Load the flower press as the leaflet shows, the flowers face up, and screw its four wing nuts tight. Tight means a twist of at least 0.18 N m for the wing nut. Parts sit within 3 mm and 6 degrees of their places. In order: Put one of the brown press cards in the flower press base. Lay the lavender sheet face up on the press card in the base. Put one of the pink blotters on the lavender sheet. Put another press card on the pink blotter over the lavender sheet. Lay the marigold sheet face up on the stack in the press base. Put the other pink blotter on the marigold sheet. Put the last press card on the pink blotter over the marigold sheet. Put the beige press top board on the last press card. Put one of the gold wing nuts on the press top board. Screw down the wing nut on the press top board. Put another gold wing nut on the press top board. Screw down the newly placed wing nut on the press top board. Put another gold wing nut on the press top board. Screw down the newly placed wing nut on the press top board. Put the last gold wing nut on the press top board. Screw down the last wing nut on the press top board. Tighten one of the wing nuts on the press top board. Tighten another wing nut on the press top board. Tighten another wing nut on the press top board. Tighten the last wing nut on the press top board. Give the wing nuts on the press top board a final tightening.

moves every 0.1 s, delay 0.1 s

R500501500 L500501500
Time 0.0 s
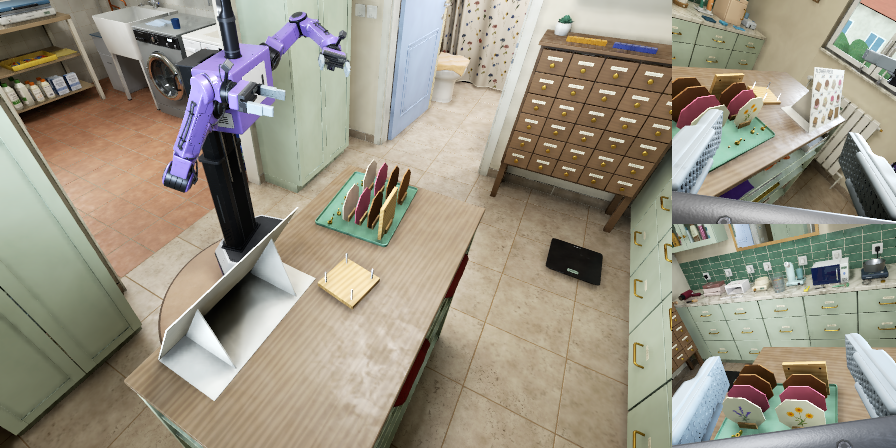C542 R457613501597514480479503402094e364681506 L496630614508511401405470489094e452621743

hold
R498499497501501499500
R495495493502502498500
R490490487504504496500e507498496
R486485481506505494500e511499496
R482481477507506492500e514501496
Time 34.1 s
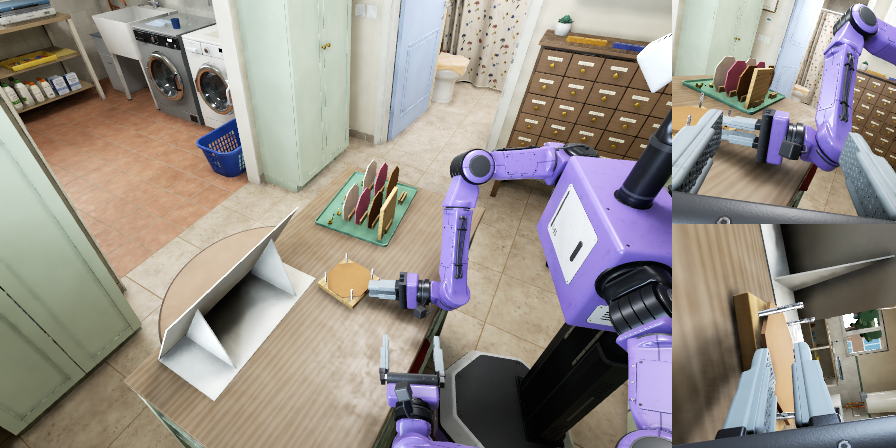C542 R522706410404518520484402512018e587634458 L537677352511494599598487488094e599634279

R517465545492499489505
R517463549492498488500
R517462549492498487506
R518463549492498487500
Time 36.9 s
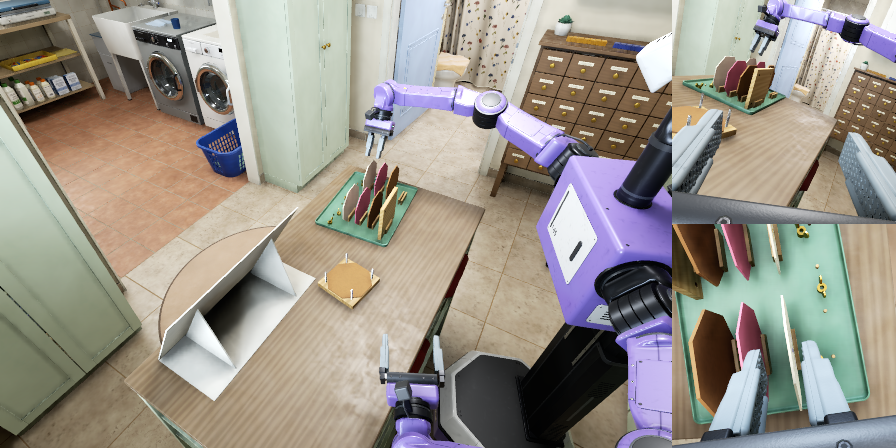C542 R530679536481590461410500544030e614627517 L537677353511494599598487488094e599634279

R501500501
hold
R500500501500500500500
hold
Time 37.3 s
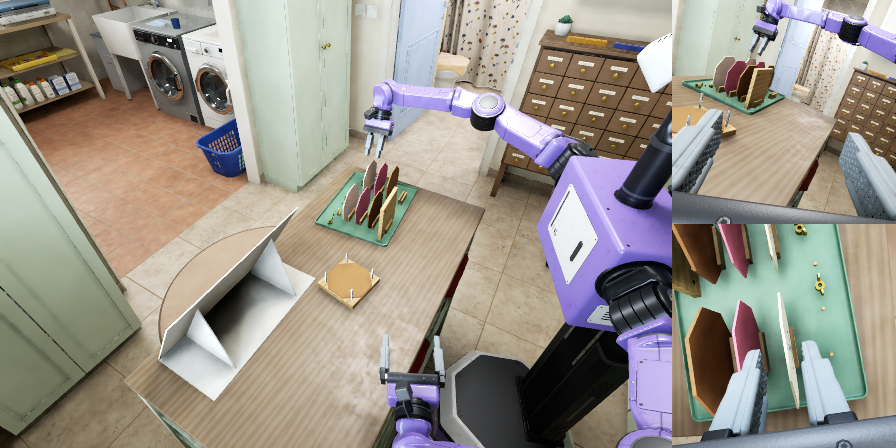C542 R530679536481591462410500544030e614627517 L538677353511494599598487488094e599634279

hold
hold
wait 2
R501500500
hold
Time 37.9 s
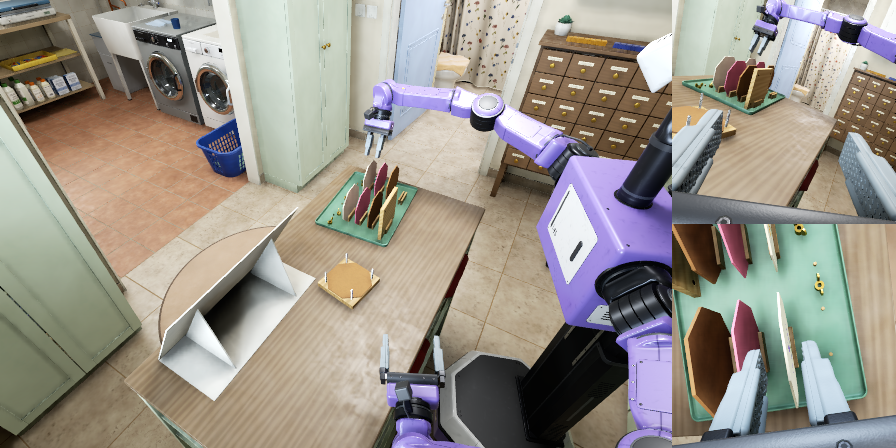C542 R529679536481591462410500544030e613627516 L537677353511494599598487488094e599634279

R501500500
hold
hold
R499510498500500500494
R498520496500500500488
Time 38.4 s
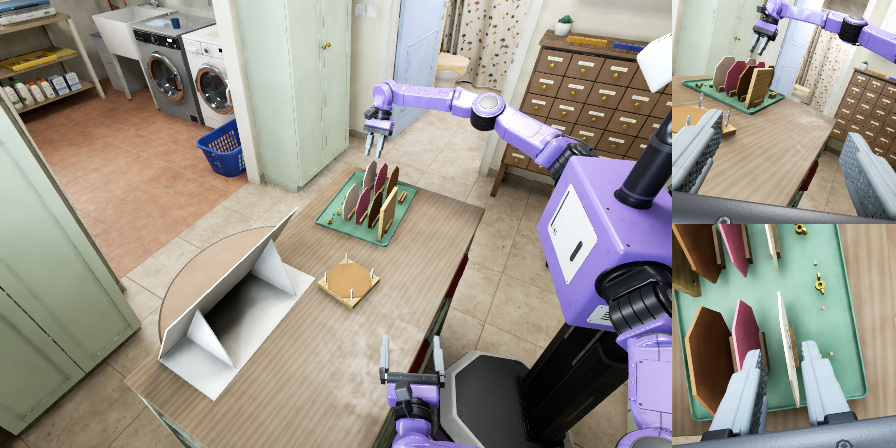C542 R530679536481591462410500544030e614627517 L537677353511494599598487488094e599634279

R497528494
R497526495
R497517496
R499508499500501500500
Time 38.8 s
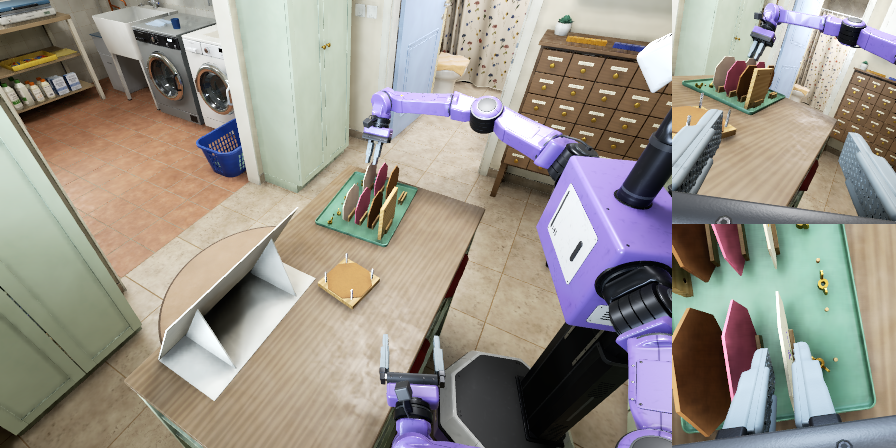C542 R529688534482591462410500544018e613631517 L537677353511494599598487488094e599634279

hold
R501500500500500500482
R500499500500500500500
R500500500
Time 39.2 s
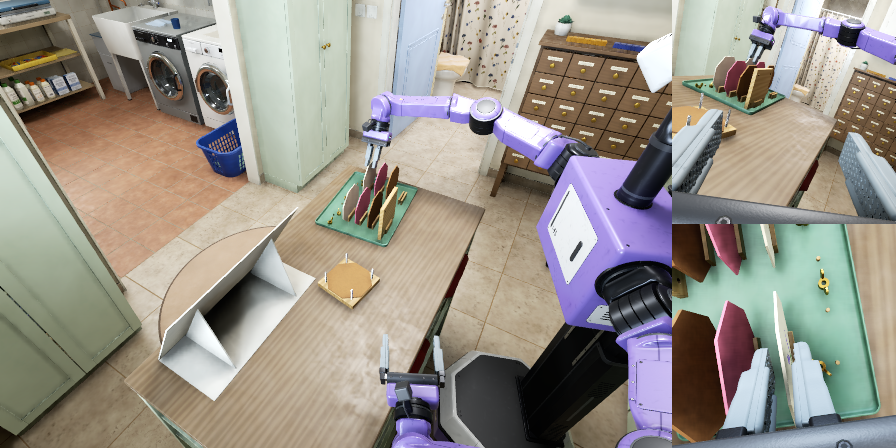C542 R529689534481591462410500544002e613631517 L537677353511494599598487488094e599634279

hold
R500498500
R500488500
R500476500
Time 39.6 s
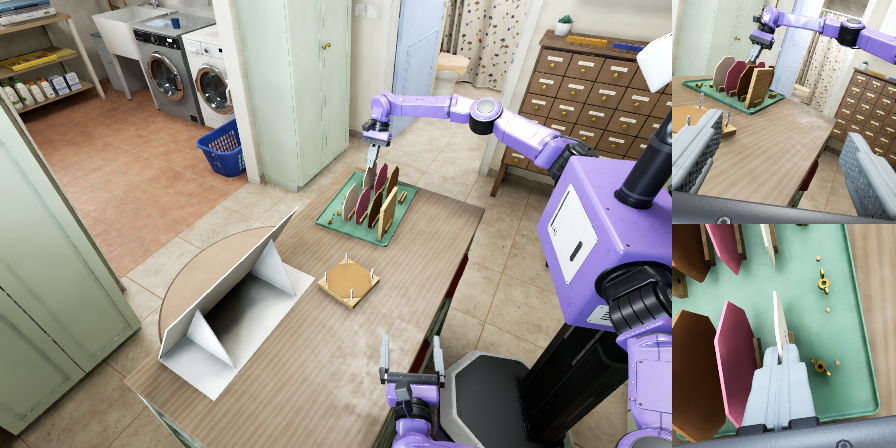C542 R528688534481591462410500544002e613631517 L537677353511494599598487488094e599634279

R498463497501500501500
R494457492501500502500
R484459480503501505500
R473466470505501507500
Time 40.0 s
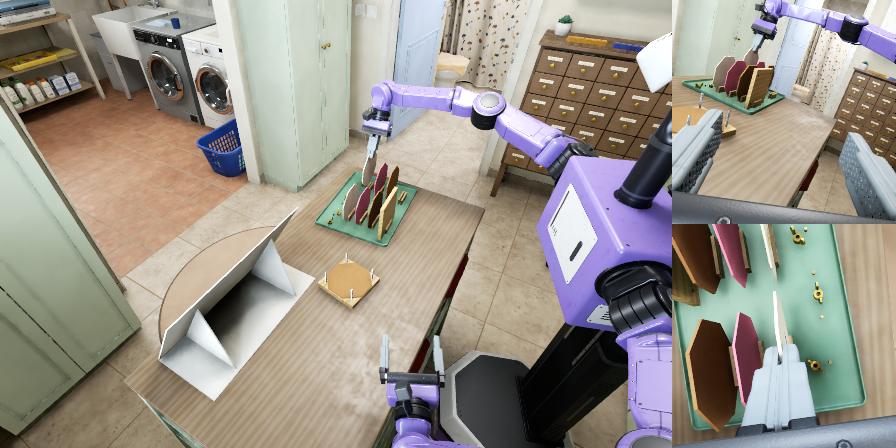C542 R527676533480591463411498545002e614626517 L537677353511494599598487488094e599634279

R463476459507502510500
R458483454508502512500
R457488451508503514500
R458490450508503514500
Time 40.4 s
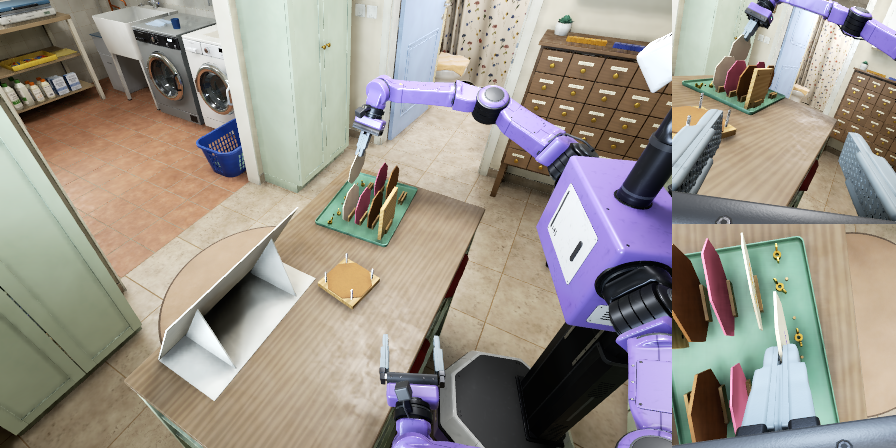C542 R515668519469591471412484546002e614621515 L537677353511494599598487488094e599634279

R463494447509503515500
R469498444510503515500
R478503440510503516500
R485506438510503516500
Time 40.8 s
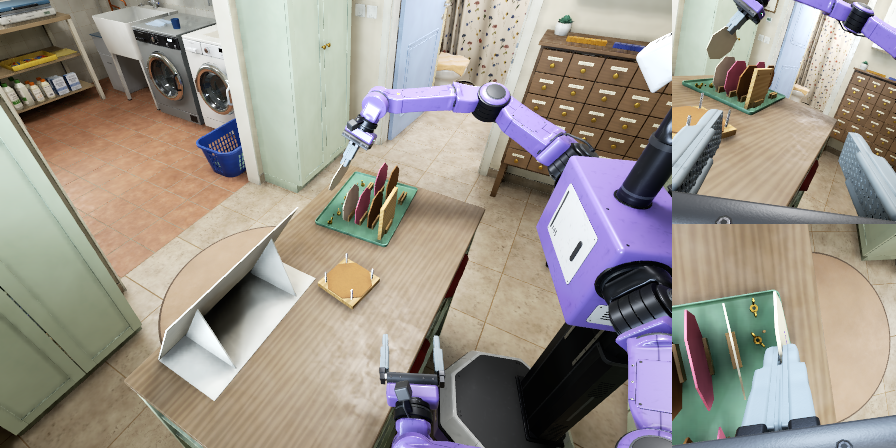C542 R502666501453587483418465546002e612618512 L537677353511494599598487488094e599634279

R492510438509503517500e502482492
R497512438510502516500e498479486
R502515439509502516500
R505515439509502515500
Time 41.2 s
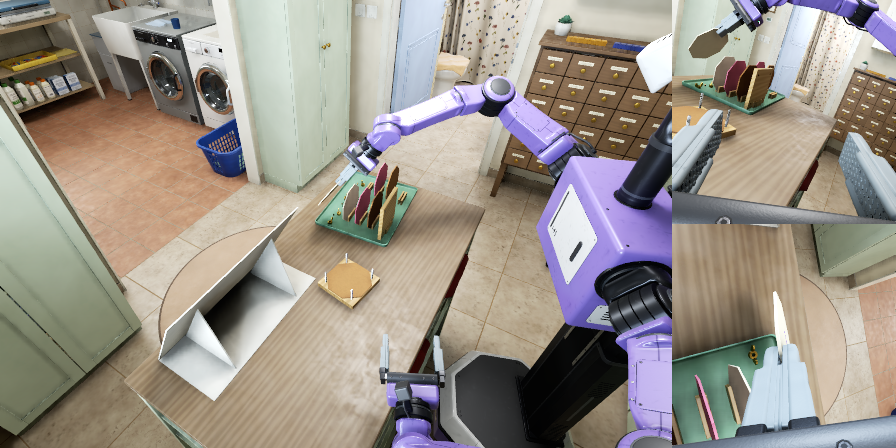C542 R499670479436577495429444543002e613612510 L537677353511494599598487488094e599634279

R508517440509503515500
R509517440509503514500
R511519441509503514500
R512519442509503515500
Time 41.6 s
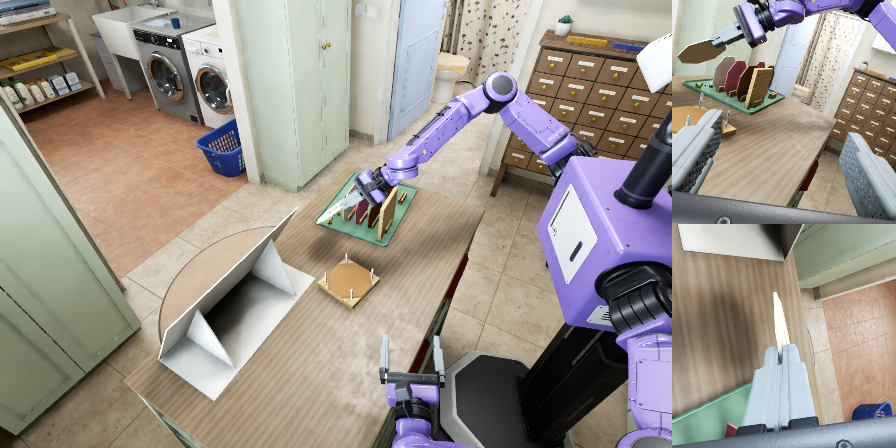C542 R502675458424565505441428537002e608605500 L537677353511494599598487488094e599634279

R514519442509503515500
R515518442509503515500
R517519442509503514500
R518519443509503514500
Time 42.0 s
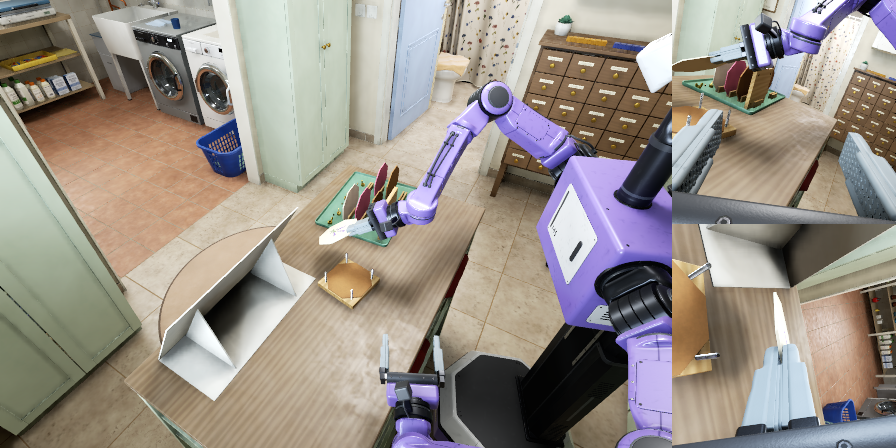C542 R508683435413548515458414530002e598606479 L537677353511494599598487488094e599634279

R519520445509503514500
R518518449508502513500
R515515458506502511500
R511511469505501508500e495518465
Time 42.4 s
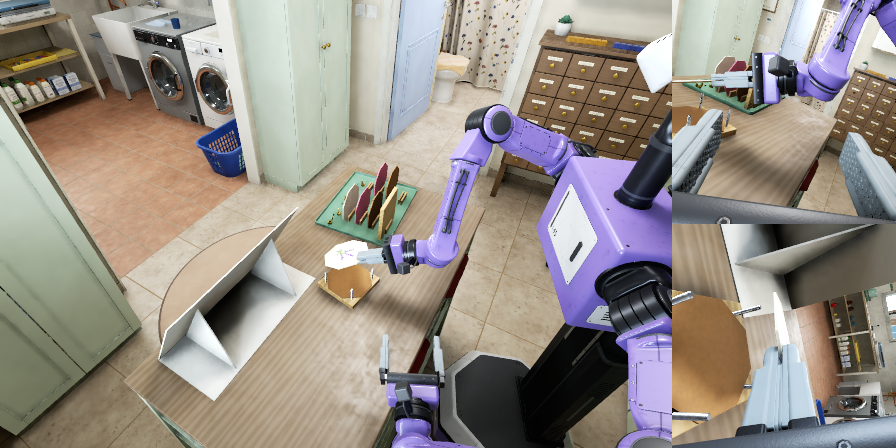C542 R514690417408532522473406522002e593611456 L537677353511494599598487488094e599634279

R507506483e496514483
R503503493
hold
hold
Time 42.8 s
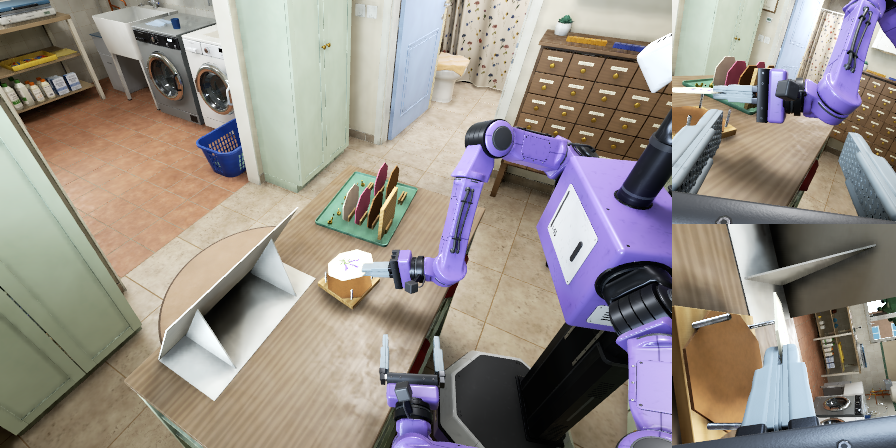C542 R516691413407528523476405520002e592615452 L537677353511494599598487488094e599634279

hold
hold
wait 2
R499500501
hold
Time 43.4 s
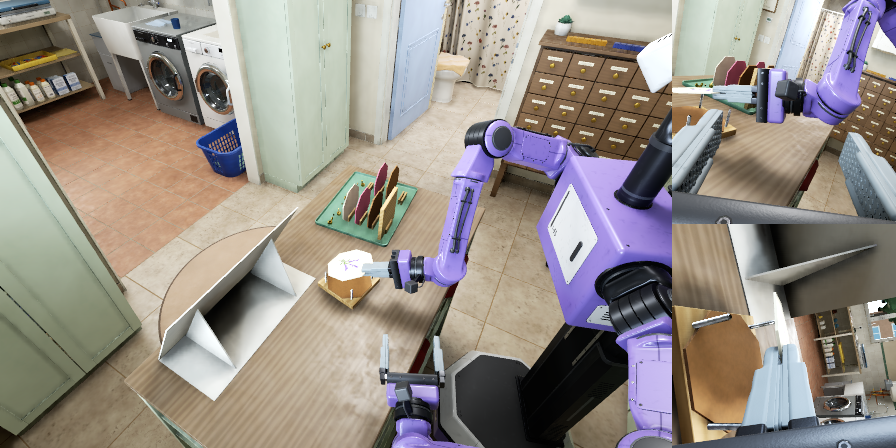C542 R516691413407528523476405520002e592615452 L537677353511494599598487488094e599634279

hold
hold
R500506501e497508502
R500513501501500501500e494517505
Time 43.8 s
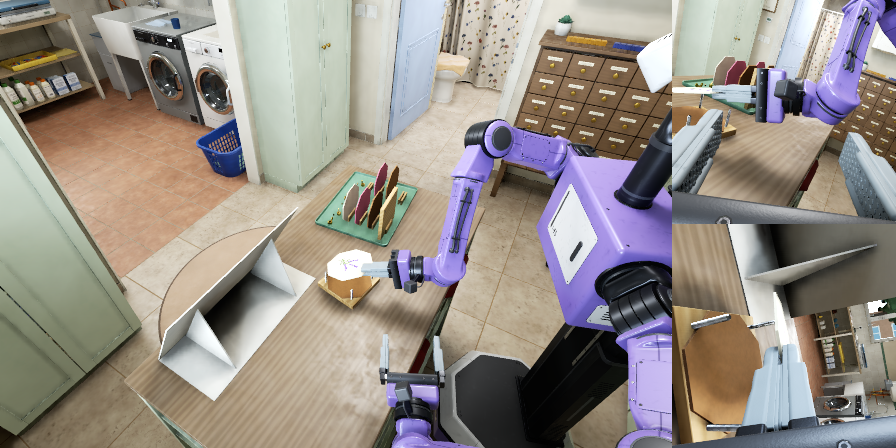C542 R515692413407528523476405520002e592615452 L537677353511494599598487488094e599634279

R500519501501500502500e492524506
R500520500502500502500e492526504
R500520500502500502500e494523499
R500520500502500503500e495523498
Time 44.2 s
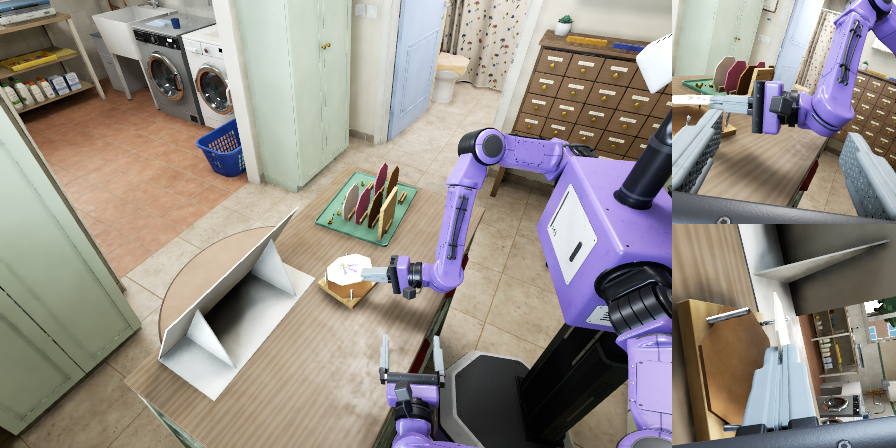C542 R515698413406526523478404518002e590621454 L537677353511494599598487488094e599634279

R501519499503500504500e496524498
R501518500504500505500e496526498
R501516500505500506500e497526496
R501513500506500507515e499521492
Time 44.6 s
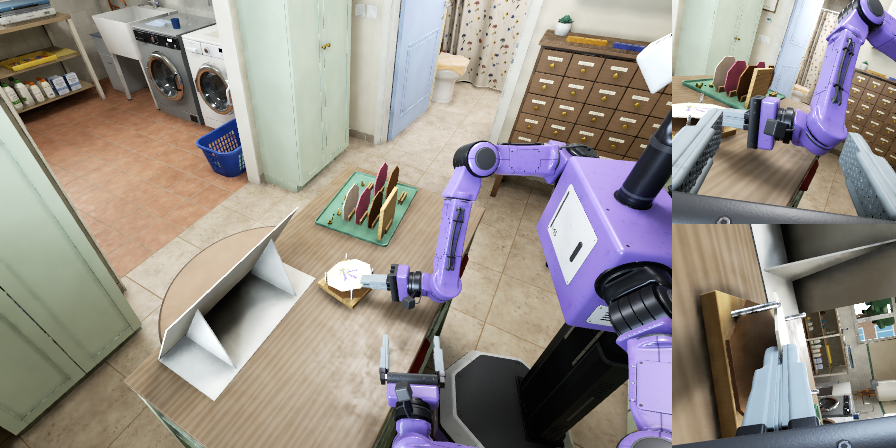C542 R515705413405520525483402514002e588632452 L537677353511494599598487488094e599634279

R501509500504500505511
hold
hold
hold
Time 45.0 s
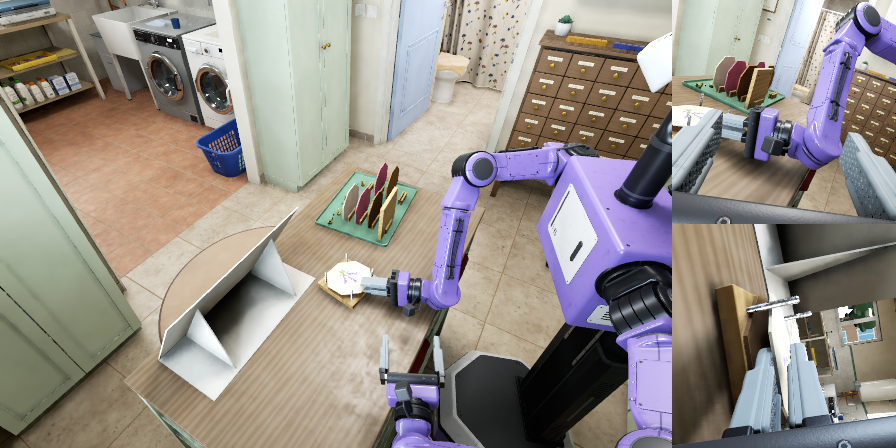C542 R516707413404514525488401510013e588636451 L537677353511494599598487488094e599634279

hold
R505499495e500502500
R511499491e499507502
R517499487e499508504
R520497490499500499503e499503507 Le500500500
